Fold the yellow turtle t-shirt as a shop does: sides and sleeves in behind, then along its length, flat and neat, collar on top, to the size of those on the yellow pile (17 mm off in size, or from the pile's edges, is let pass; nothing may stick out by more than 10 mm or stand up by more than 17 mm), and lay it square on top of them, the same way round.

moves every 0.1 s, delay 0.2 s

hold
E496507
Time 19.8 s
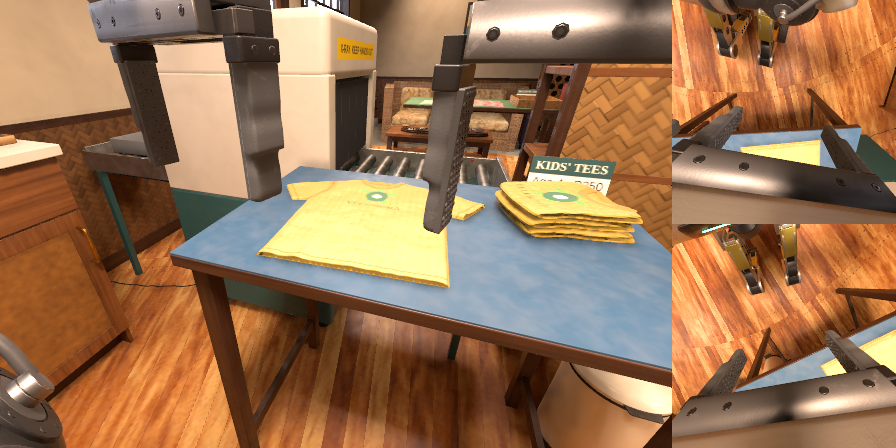C528 R526520282500600500419500559110e577478233 L476518304500600500419500559110e409482286 E536528

E489522
E482535
E483534
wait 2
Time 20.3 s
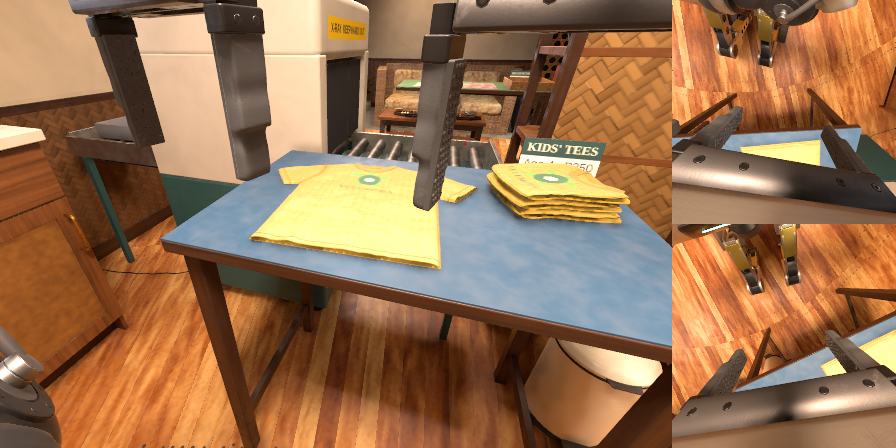C533 R523519284500600500416500555110e577477237 L472516304500600500417500555110e406480282 E533533

hold
hold
hold
hold
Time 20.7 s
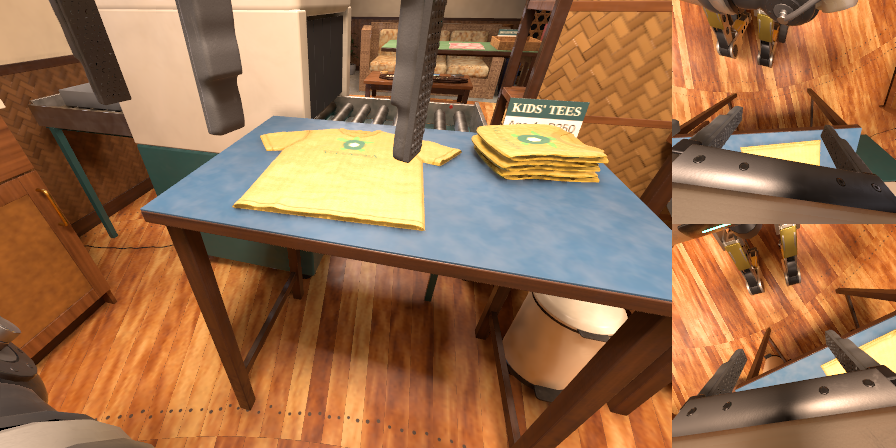C536 R522517285500600500415500553110e576475240 L470515303500600500415500553110e405479280 E532536

R501500499
R505500497
R505500496
hold
R500500500
hold
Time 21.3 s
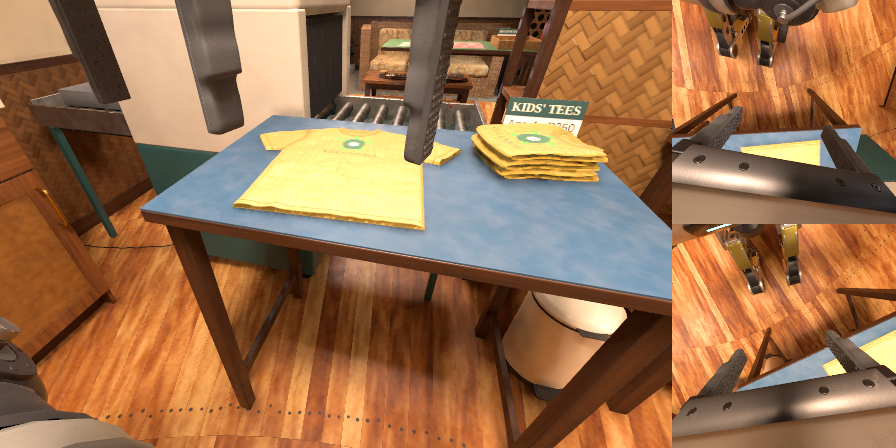C536 R523517284500600500415500553110e578476239 L470515303500600500415500553110e405479280 E532536

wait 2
R500497500 L500497500
R500492500e500492500 L500492500e500492500
R500486500e500485500 L500487500e500485500
R500482500e500480500 L500482500e499481500
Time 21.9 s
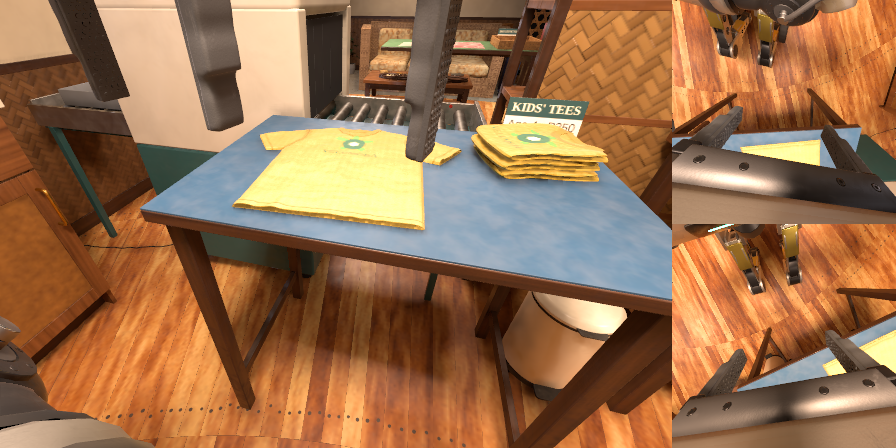C536 R523517284500600500415500552110e578475239 L470514303500600500415500553110e405479280 E532536

R500478500e499479500 L500477500e500479500
R500500500e501498501 L500500500e499498501
Re500510500 Le500510500
hold
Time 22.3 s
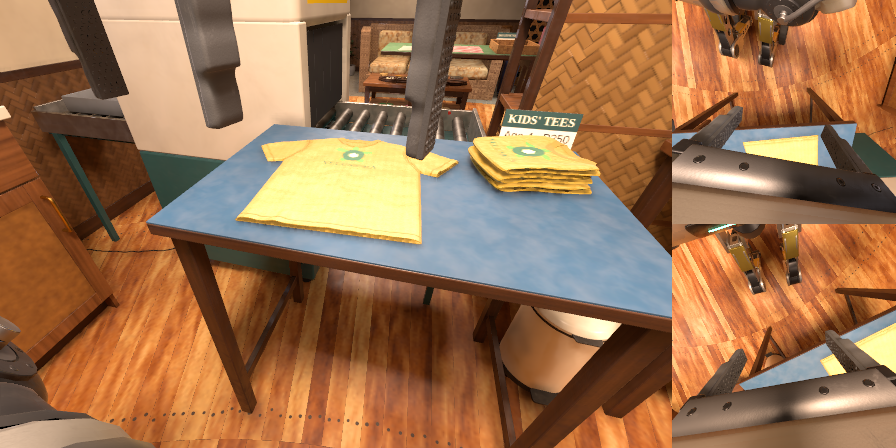C536 R523517284500600500415500553110e578476239 L470514303500600500415500553110e405480280 E532536

hold
hold
hold
B500500503
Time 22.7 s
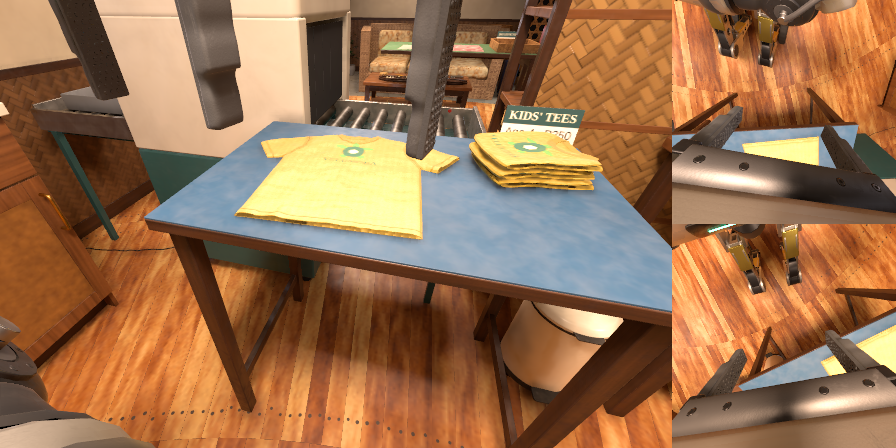C536 R523517284500600500415500553110e578475239 L470514303500600500415500553110e405479280 E532536

B500500512
B500500524
L499500500 B500500536
B500500547
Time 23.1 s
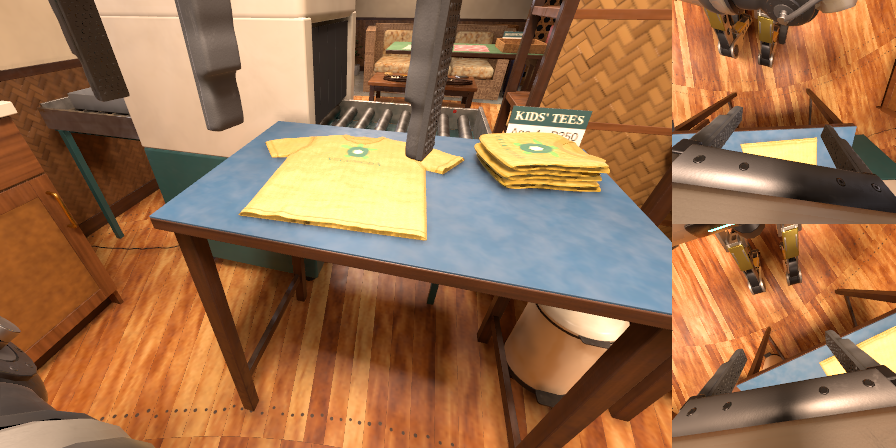C536 R523517284500600500415500553110e578475239 L470514303500600500415500553110e405479280 E532536

R499500500 B500500557
B500500565
B500500571
B500500575
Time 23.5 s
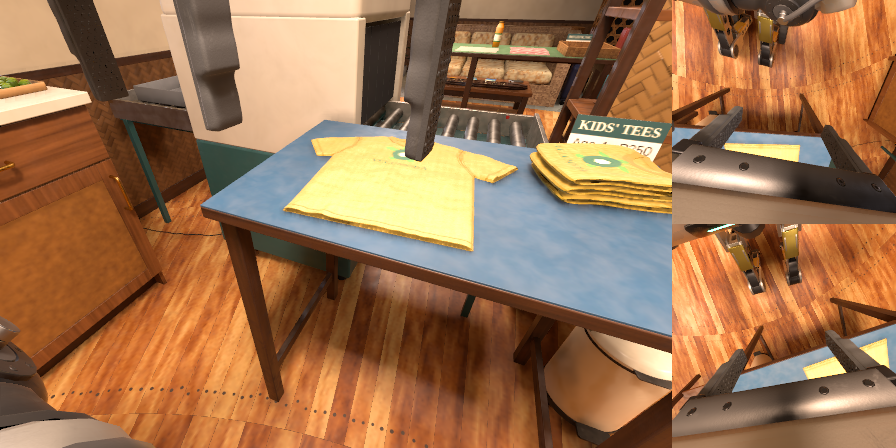C536 R523517284500600500415500553110e578475237 L470514303500600500415500553110e406479282 E532536

L499500500 B500500578
B500500578
B500500577
B500500574
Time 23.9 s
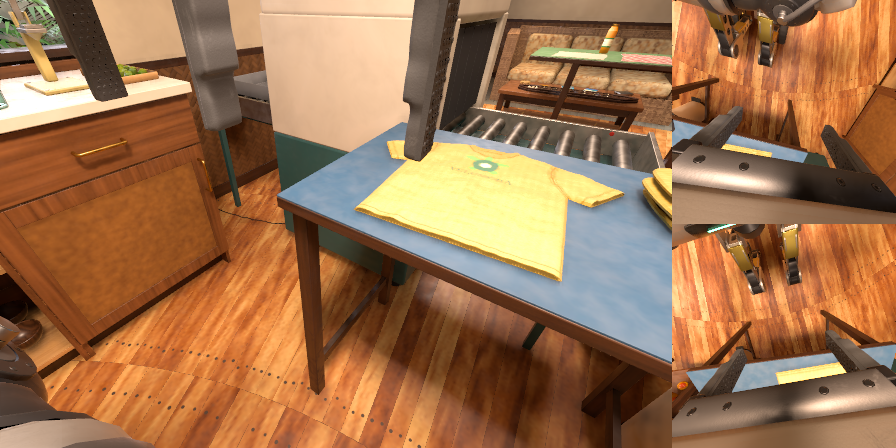C536 R523517284500600500415500553110e578475236 L470514303500600500415500553110e406479282 E532536

B500500569
B500500561
B500500553
L501500500 B500500543
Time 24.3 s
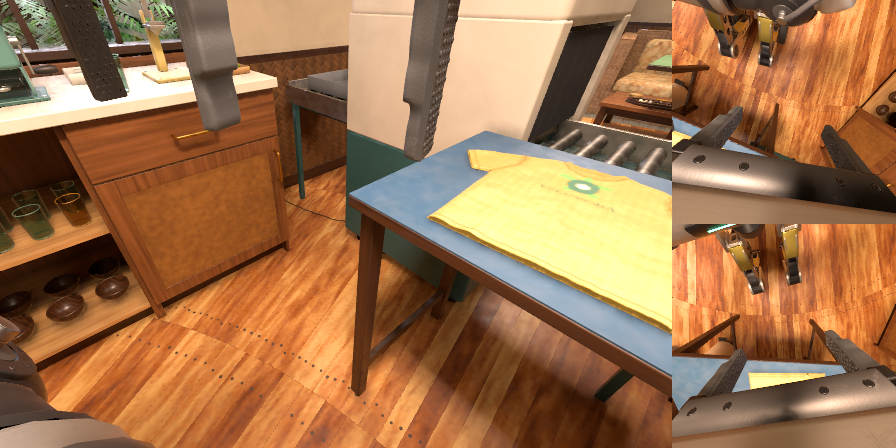C536 R523517284500600500415500553110e578475239 L470514303500600500415500553110e404479280 E532536

B500500532
B500500520
R501500500 L501500500
B507500495
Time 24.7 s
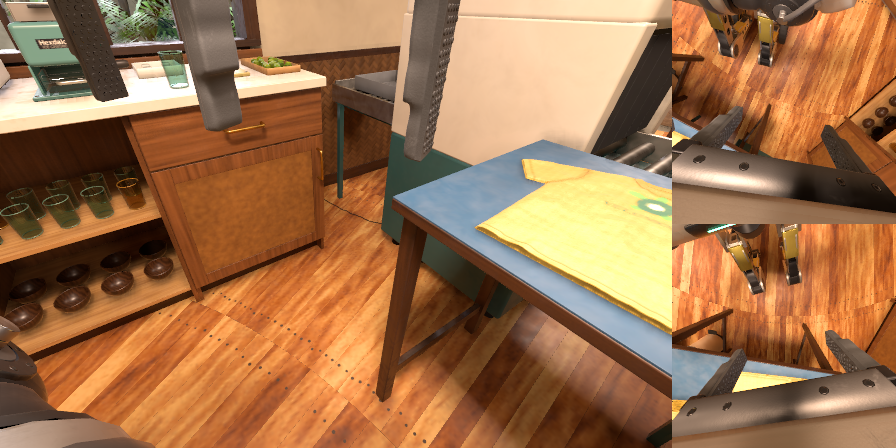C536 R523517284500600500415500553110e578475238 L470514303500600500415500553110e405479280 E532536

B518500483
B531499472
B542498462
L502500501 B552498453
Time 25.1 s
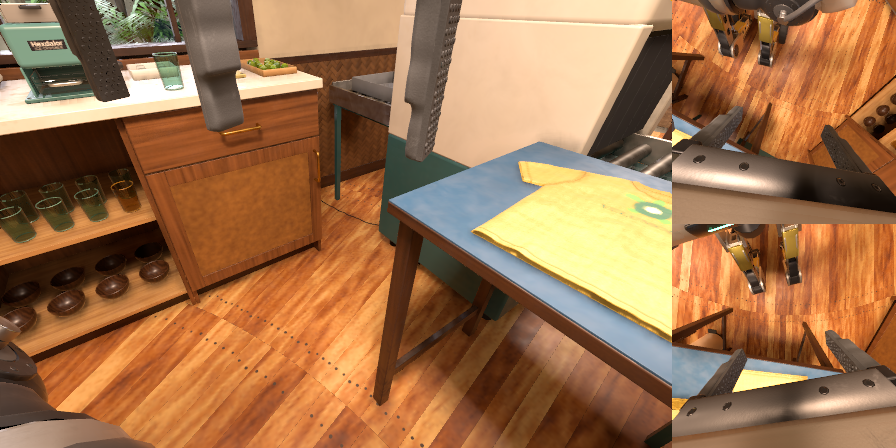C536 R523517284500600500415500553110e577475239 L470514303500600500415500553110e404479278 E532536

B559498447
R501500501 B563497443
R501500500 B565496441
B564496442
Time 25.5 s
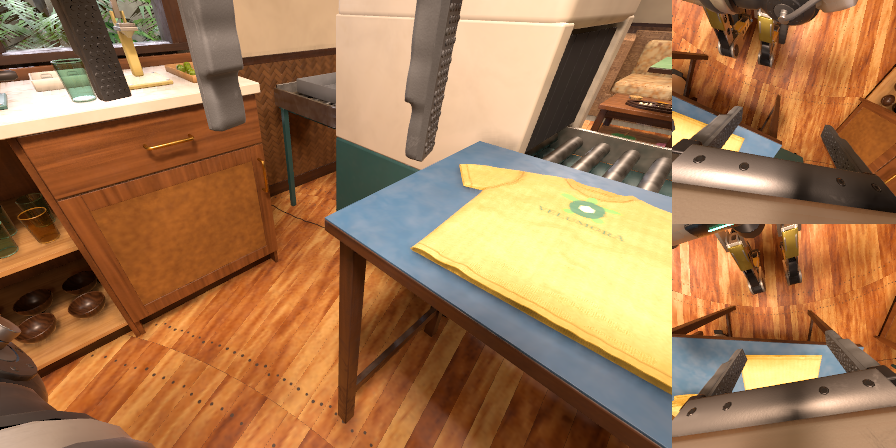C536 R523517284500600500415500553110e576475238 L470514304500600500415500553110e402479275 E532536

B560497446
B553498451
B544498459
B534499469
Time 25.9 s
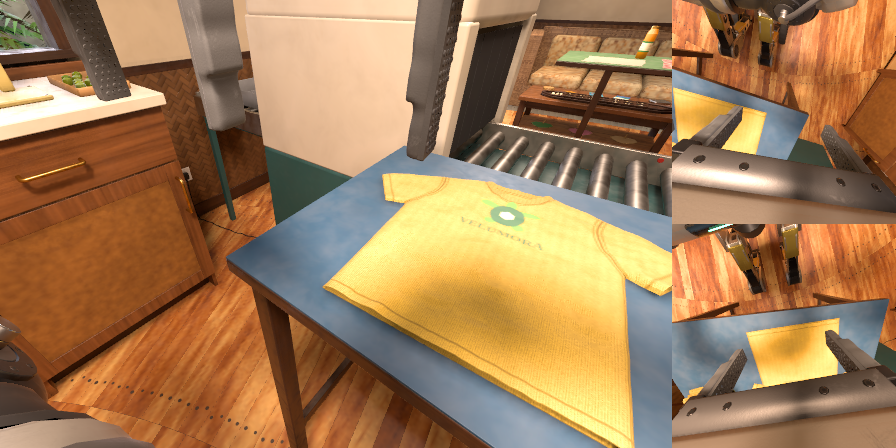C536 R523517284500600500415500553110e576475238 L470514304500600500415500553110e402479275 E532536

B522499480
B510500491
L498500498
hold
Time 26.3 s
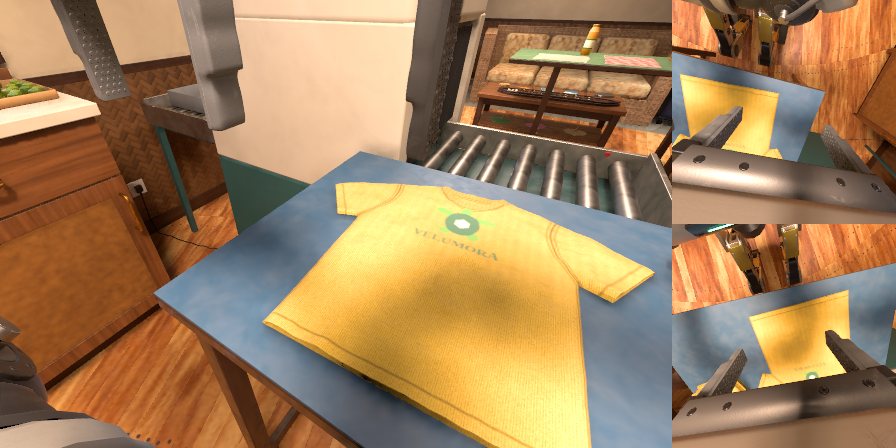C536 R523517284500600500415500553110e577475238 L470514304500600500415500553110e404479279 E532536

R499500500 L499500500
hold
hold
hold
hold
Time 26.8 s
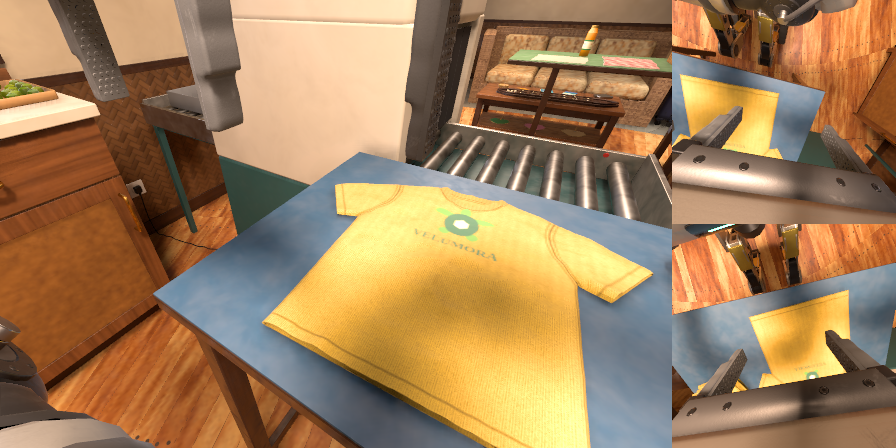C536 R523517284500600500415500553110e578475239 L470514303500600500415500553110e405479280 E532536

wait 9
R511501506
R522502513
R531503516
R534502515
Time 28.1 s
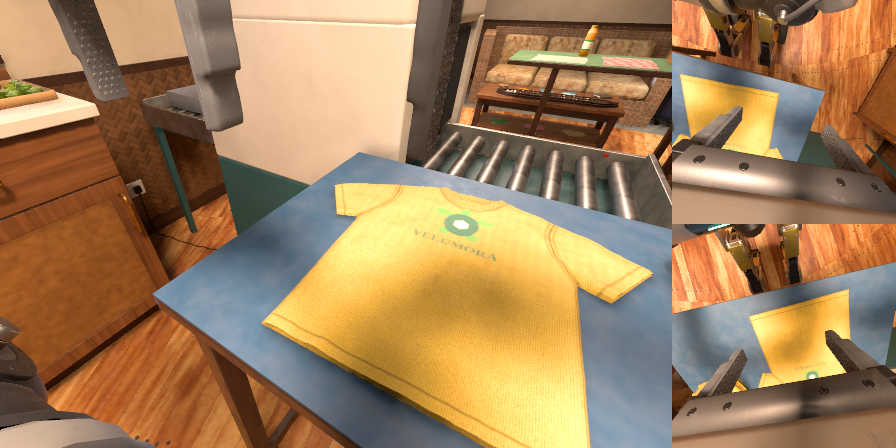C536 R525517285500600500415500552110e579476239 L470514303500600500415500553110e405479280 E532536

R535502511
R534501506e516506492
R533501500e516504488
R532500494
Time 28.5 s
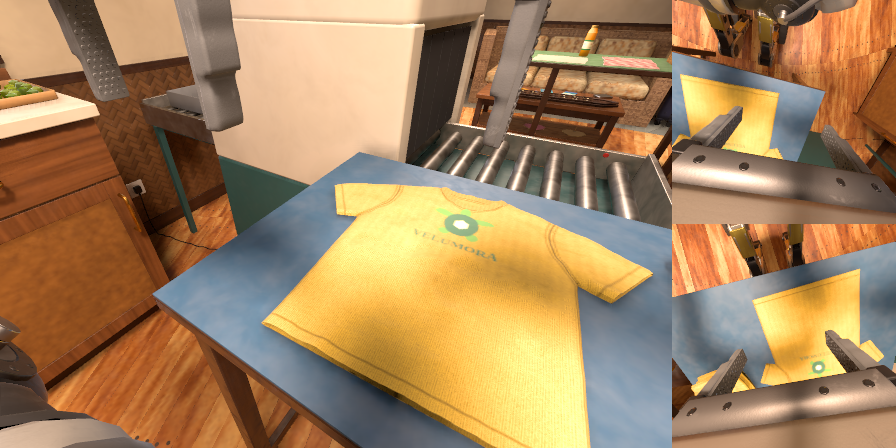C536 R538518291500600500415500552110e585480239 L470514303500600500415500553110e405479280 E532536

R533500488
R535500483
R537499478
R538499474e522509469
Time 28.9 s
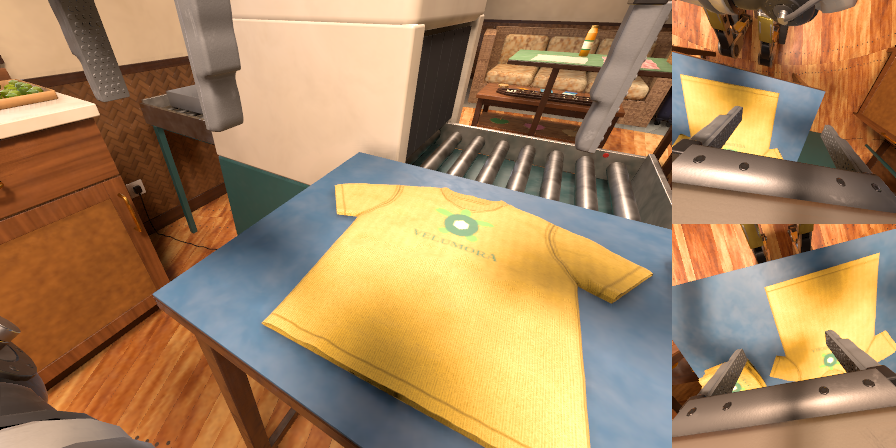C536 R553518289500600500415500553110e594483233 L470514303500600500415500553110e405479280 E532536

R537499471e521509466
R536499469e517507462
R534498468e513506460
R532498468e511508463
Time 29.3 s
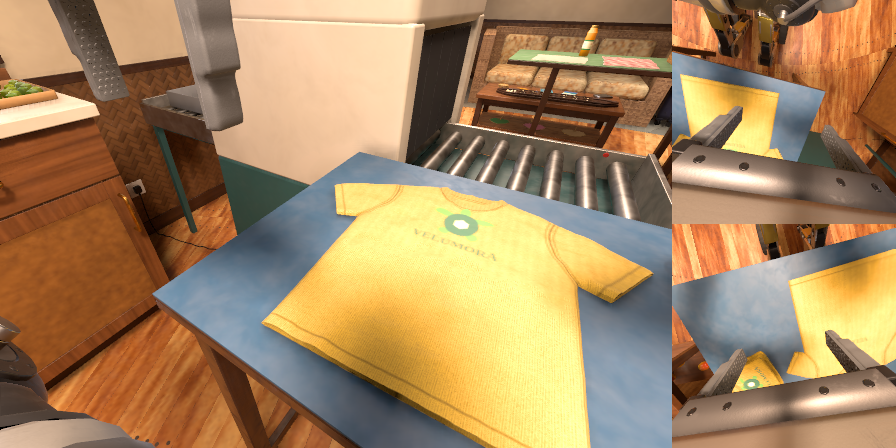C536 R569518279500600500415500553110e604487220 L470514303500600500415500553110e405479280 E532536

R528498470e507507466
R523498474e505506471
R513499484e502504484
hold
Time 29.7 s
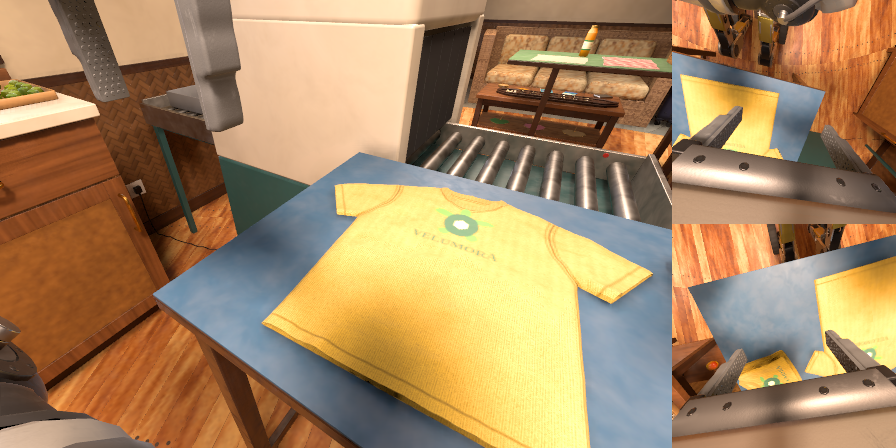C536 R582517265500600500415500553110e608490204 L470514303500600500415500553110e405479280 E532536

hold
hold
R500499500
R500497500e500497500 L500497500e500497500
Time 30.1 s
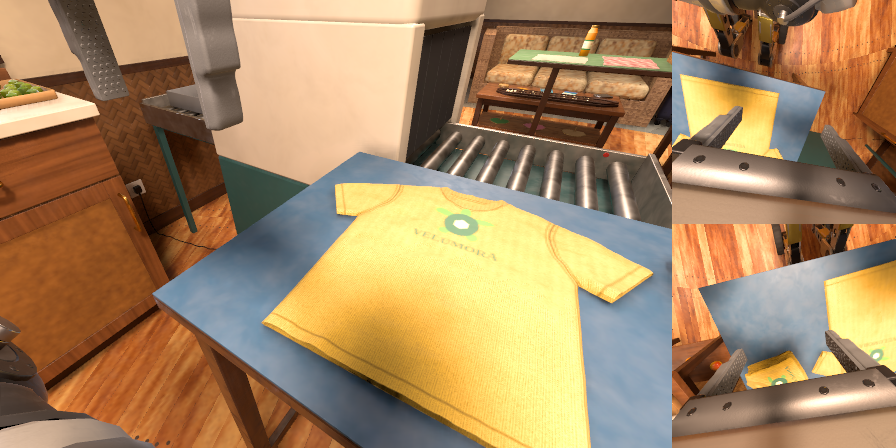C536 R586517261500600500415500552110e609491199 L470514303500600500415500553110e405479280 E532536

R500492500e500492500 L500492500e500491500
R500486500e500486500 L500486500e500485500
R500481500e500481500 L500481500e500481500
R500477500e499478501 L500476500e501479500
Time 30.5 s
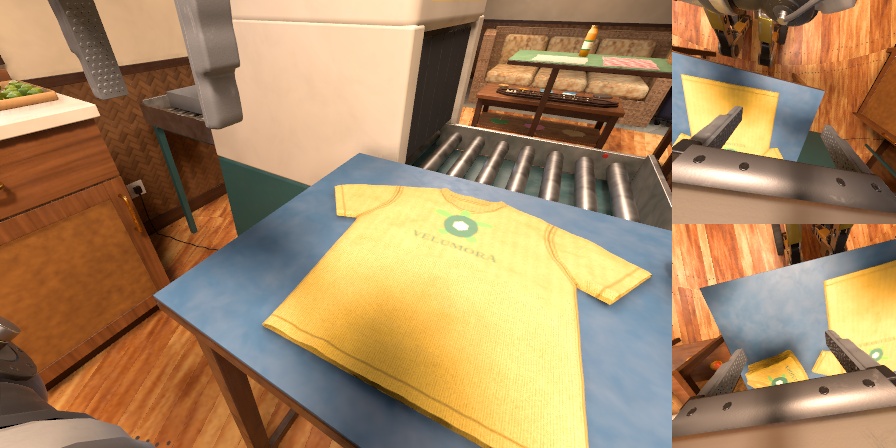C536 R586517261500600500415500553110e609491200 L470514303500600500415500553110e405479280 E532536

R500474500e499477502 L500474500e501478499
R500476500e499478501 L500477500e501478500
R500479500e500479500 L500479500e500479500
R500480500e500480500 L500480500e500479500
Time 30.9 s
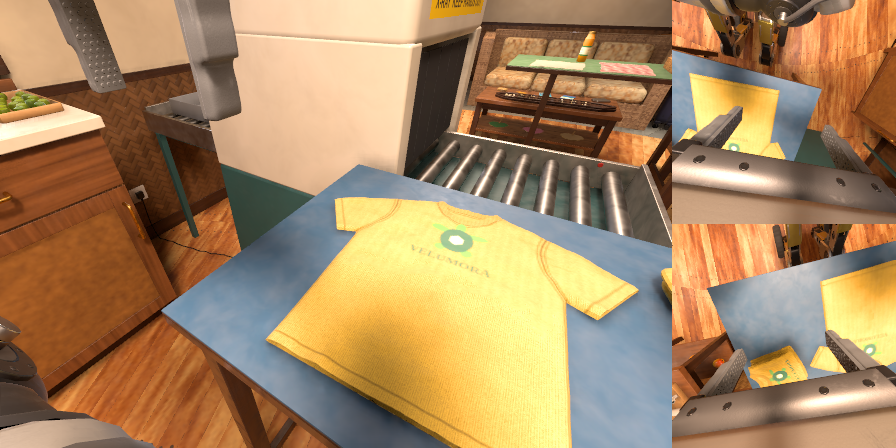C536 R586515261500600500415500553110e609491200 L470512304500600500415500553110e405479279 E532536

R500479500e500479500 L500479500e500479500
R500480500e500479500 L500480500e500479500
R500480500e500479500 L500480500e500479500
R500479500e500479500 L500479500e500479500
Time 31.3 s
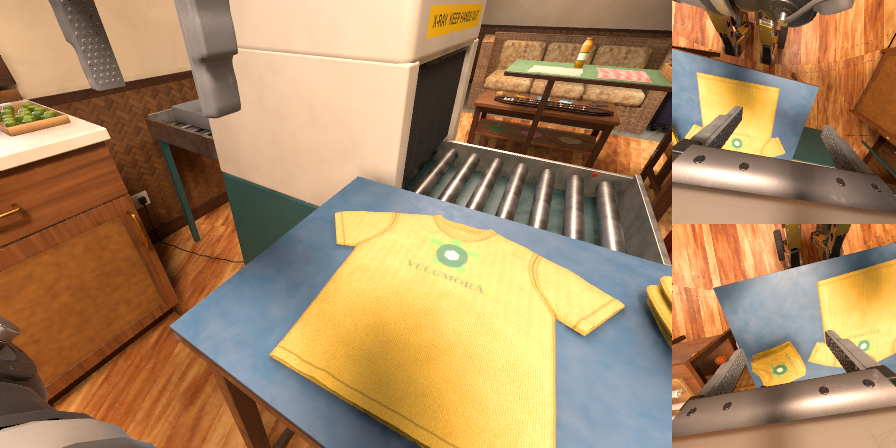C536 R586515261500600500415500553110e609491200 L470512303500600500415500553110e405479279 E532536

R500479500e500479500 L500478500e500479500
R500479500e500479500 L500479500e500479500
R500480500e500479500 L500480500e500479500
R500479500e500479500 L500480500e500479500
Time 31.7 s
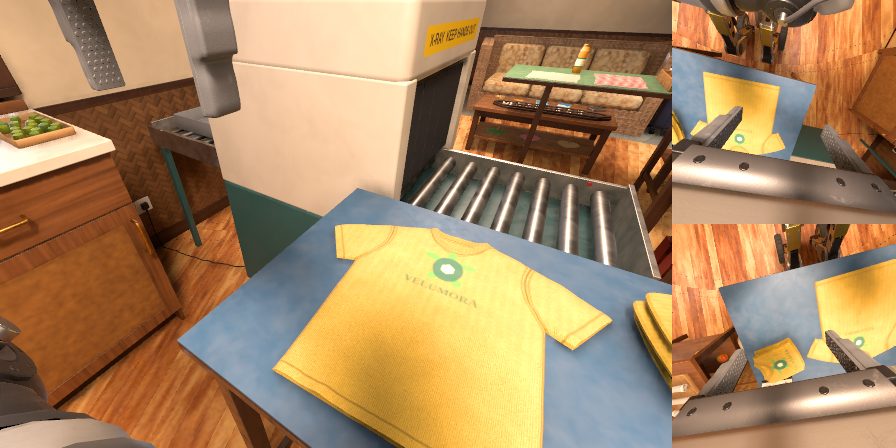C536 R586515261500600500415500553110e609491200 L470512303500600500415500553110e405479279 E532536

R500479500e500479500 L500479500e500479500
R500479500e500479500 L500479500e500479500
R500480500e500480500 L500480500e500479500
R500482500e501480500 L500482500e499480501
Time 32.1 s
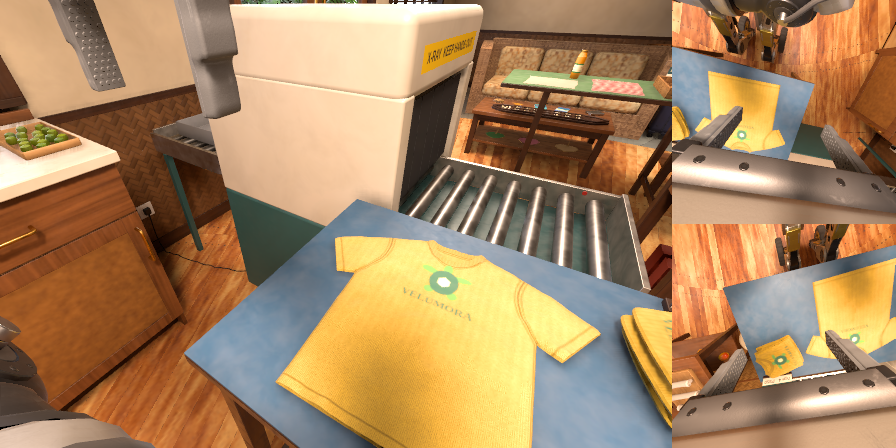C536 R586515261500600500415500553110e609491200 L470512304500600500415500553110e405479279 E532536

R500485500e502481499 L500485500e498481501
R500491500e501487499 L500490500e499487501
hold
hold
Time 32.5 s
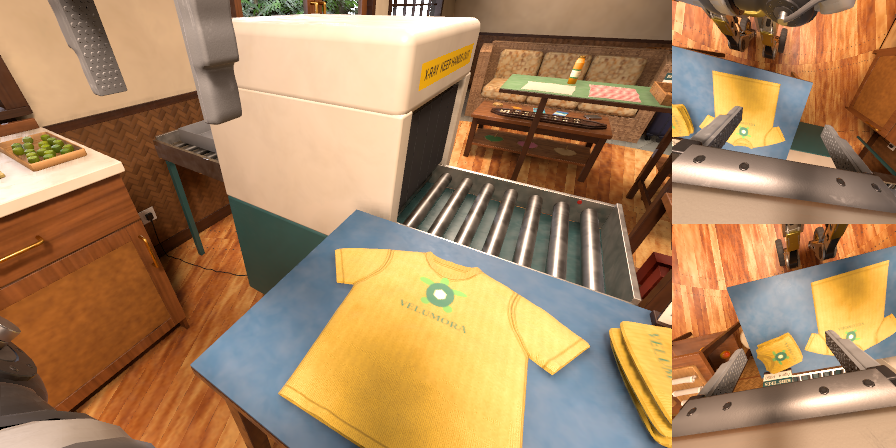C536 R586516261500600500415500553110e609491200 L470514303500600500415500553110e405479280 E532536

hold
R500498500
hold
E497501
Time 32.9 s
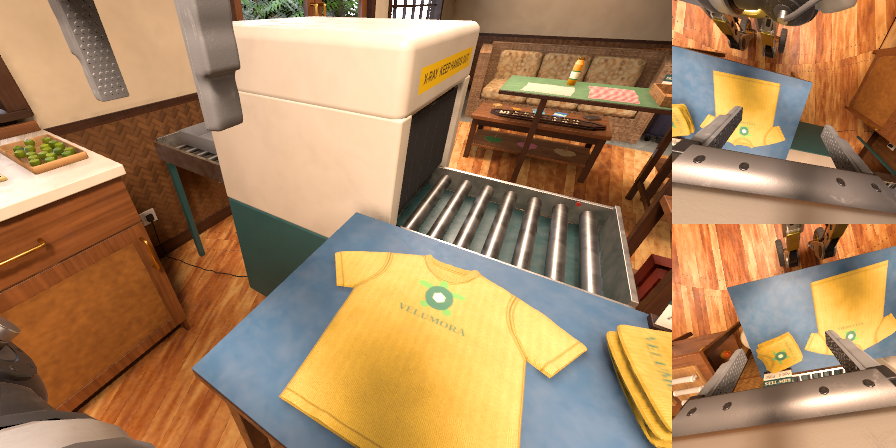C536 R586517261500600500415500553110e609492199 L470514303500600500415500553110e405479280 E532536

E479511
E449529
E416548
E393561
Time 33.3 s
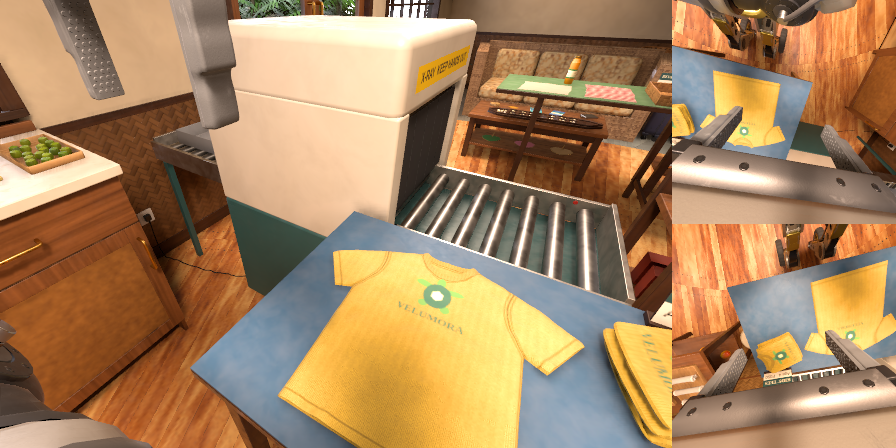C537 R585517263500600500414500551110e610491202 L468514303500600500414500551110e404479278 E531537

E387563
E402555
E434537
hold
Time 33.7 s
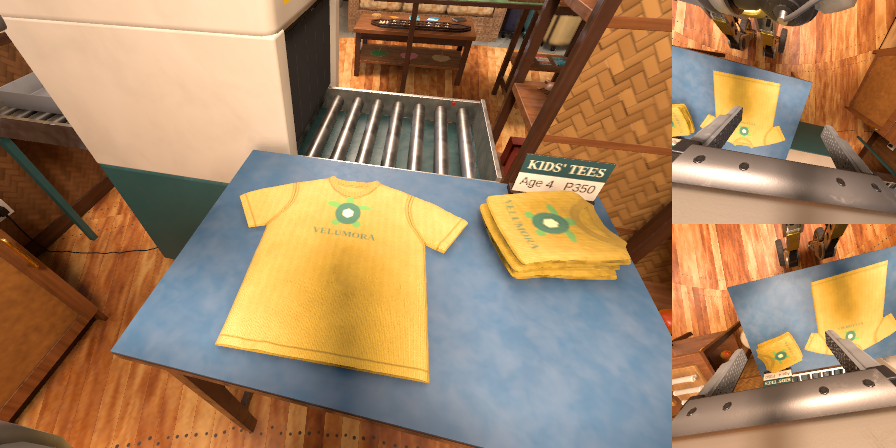C550 R566512296500600500401500514110e612487249 L443510288500600500401500514110e393475240 E508550

hold
hold
hold
hold
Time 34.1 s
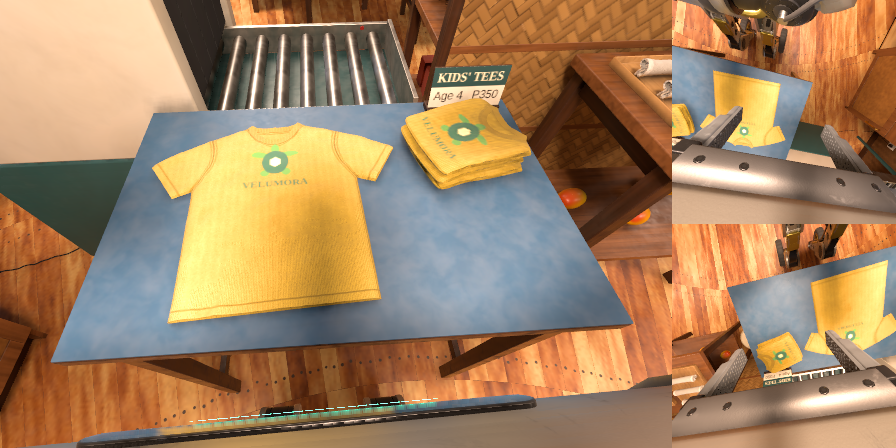C557 R550510312500600500400500491110e605485276 L432507276500600500400500491110e394473218 E495557

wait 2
B499500493
B499500479
L501500500 B500500461
R501500500 B501500447
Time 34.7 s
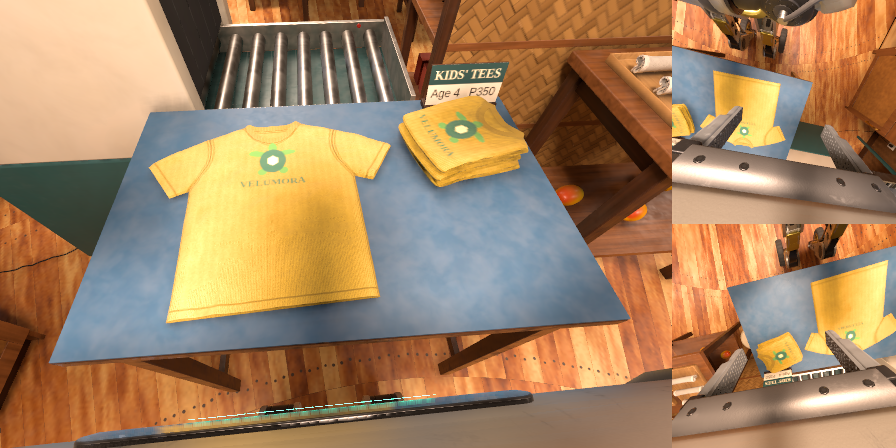C557 R549510312500600500400500491110e606485275 L431507276500600500400500491110e394473219 E495557

L501500501 B500500437
R501500500 B500500433
B500500435
B500500442
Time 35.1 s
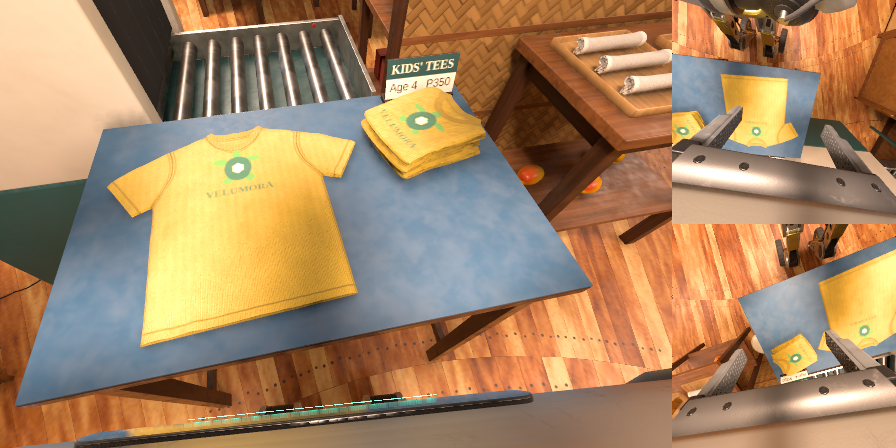C557 R549510312500600500400500491110e605485276 L432508276500600500400500491110e394472217 E495557

B500500454
B500500470
R499500500 B500500488
L499500500
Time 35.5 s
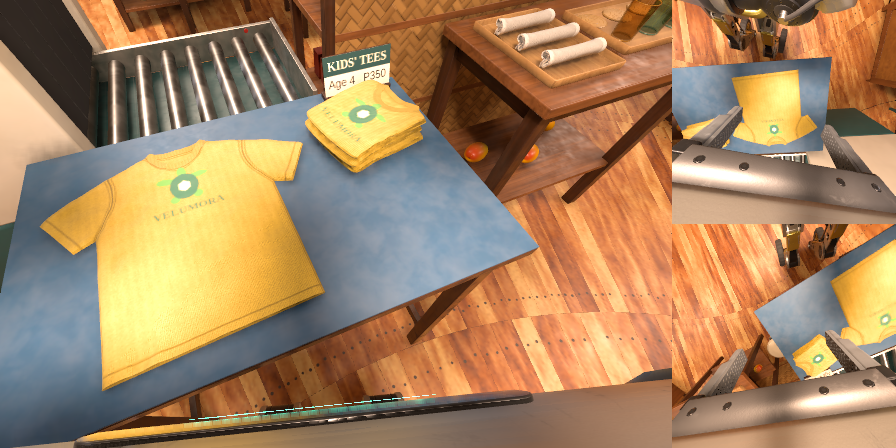C557 R550510312500600500400500491110e605485276 L432507276500600500400500491110e394472218 E495557

hold
R499500500
hold
R500500500
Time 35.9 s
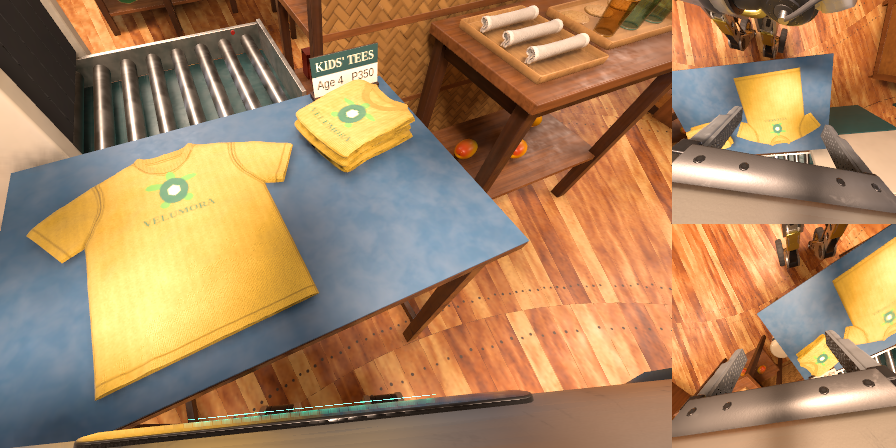C557 R549510312500600500400500491110e605485277 L431507276500600500400500491110e394473218 E495557

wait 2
R500500500
L498499502501499499500
L494498504502498497500
L490498506503496495500
L486498509504494493500e490511495
L482497512506493491500e488514494
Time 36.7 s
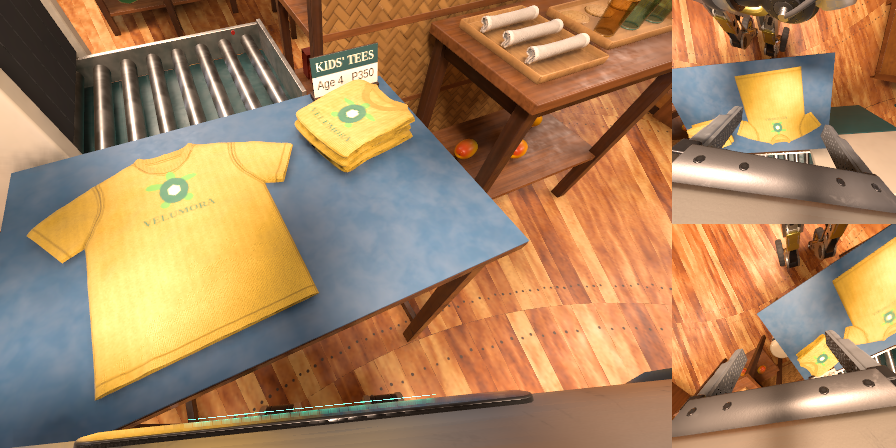C557 R549510312500600500400500491110e605485277 L430507277502600501401502489110e393474217 E495557

L477497515507491489500e485519495
L472499517507490488500e482524496
L467502519507489486500e481527497
L464505520507488485500e480531498
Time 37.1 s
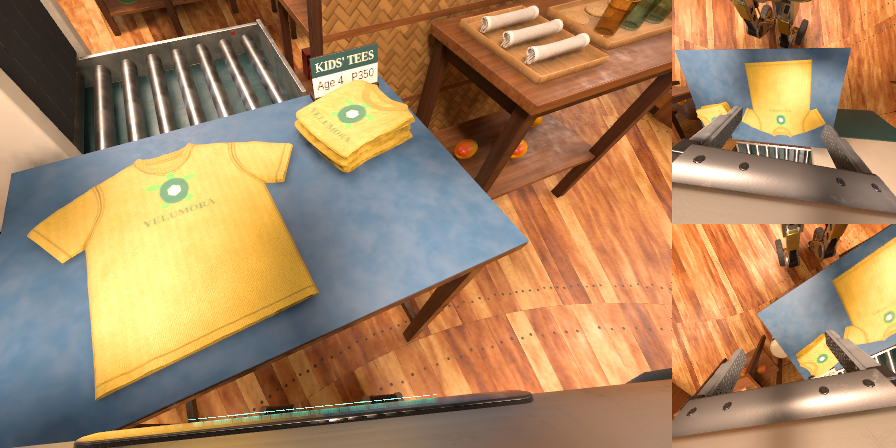C557 R549510312500600500400500491110e605485277 L423506282515598510403517480110e387480215 E495557

L461511522506487484500e479535501
L459518525505486483500e479539505
L459525529504486483500
L461533531502487483500
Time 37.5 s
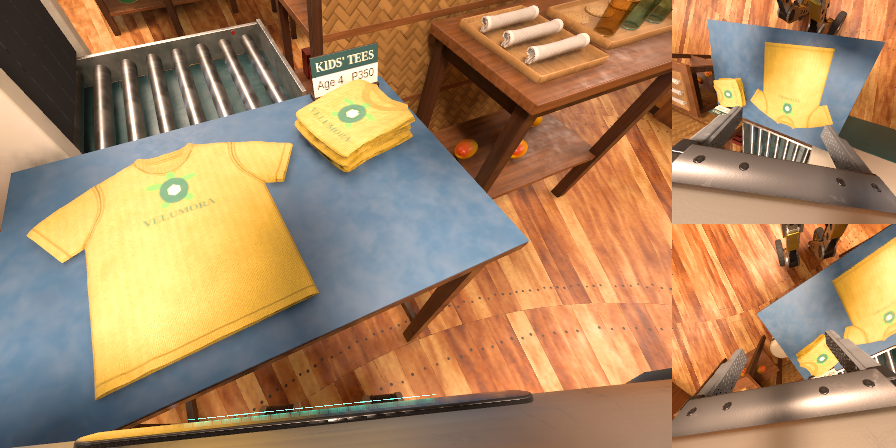C557 R549510312500600500400500491110e605485277 L408508290533591524415540466110e379493215 E495557

L465542534500488484500e485544519
L471551538498489485500e488545523
L480557541496491486500e491544530
L491563544494493488500e495544535
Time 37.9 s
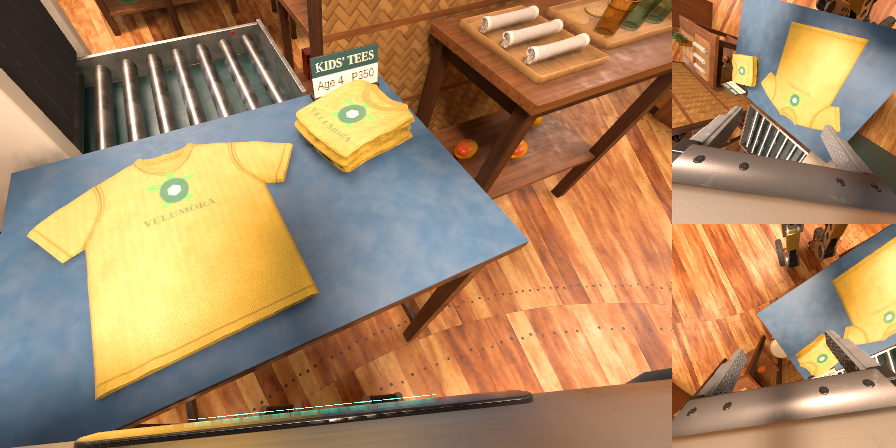C557 R549510312500600500400500491110e605485277 L389525305551578535438562452110e370517223 E495557

L502567546492494491500e500541539
L512568547491496494500e505535542
L522567546491499497500e509529546
L531565544491502501500e513523549
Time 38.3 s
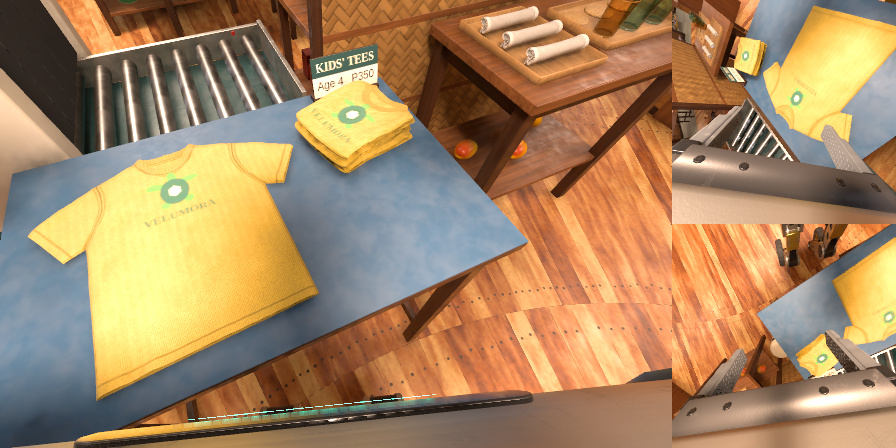C557 R549511312500600500400500491110e605485277 L386549321560572534454567442110e369531236 E495557

L537561541491503504500e518520550
L540555538492504508500e521513550
L541550535493506511500e525508549
L539543532494507513500e528503547
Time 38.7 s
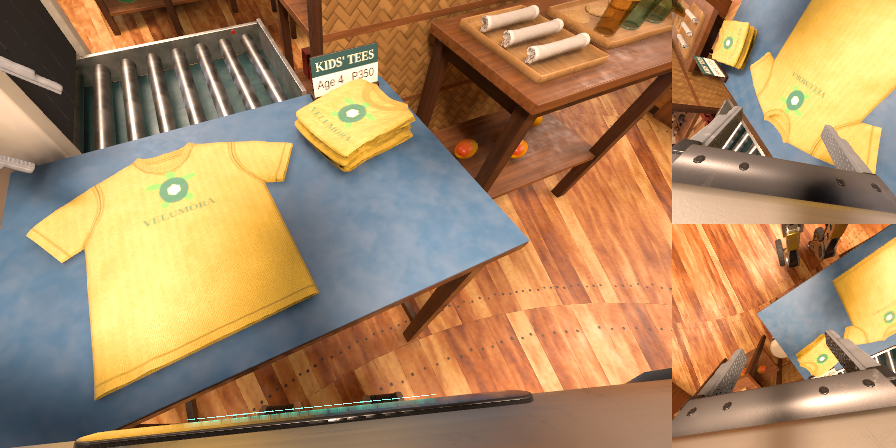C557 R549510312500600500400500491110e605485277 L398576340561576523453558434110e374541256 E495557

L535536529496507515500e529498543
L530528527498508517500e530493539
L525521525500508519500e530491535
L520515524502508519500e529489531
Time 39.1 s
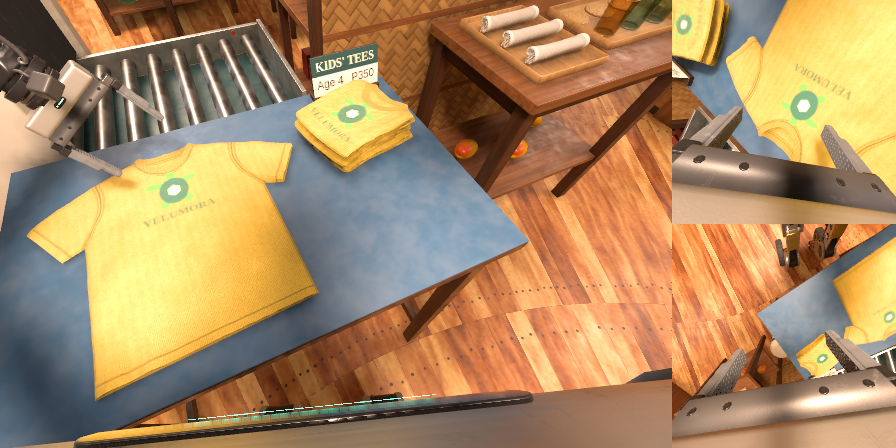C557 R549510312500600500400500491110e605485277 L415595354548587510437542434110e386543277 E495557

L515509523503507518500e528488527
L511504523503507518500e528488522
L508499522504506517500e526488518
L505495520505505515500e522488515
